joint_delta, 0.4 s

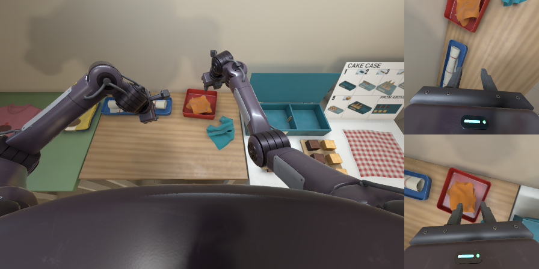R joints 42 -8 -10 52 -22 -74 17, 695 -42 170, 32 16 -94, 33 -94 -5, 42. L joints 44 48 -48 112 -84 -45 58, 508 201 226, 44 -1 -90, -87 -26 -42, 44. Torso joints 863. Base. Head 0 62. Camera 121 2 755, 47 0 -88, 0 -100 0

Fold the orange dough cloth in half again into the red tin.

R501499502499503498496500 L501499500500497500502500 T494 B500500500 E500500
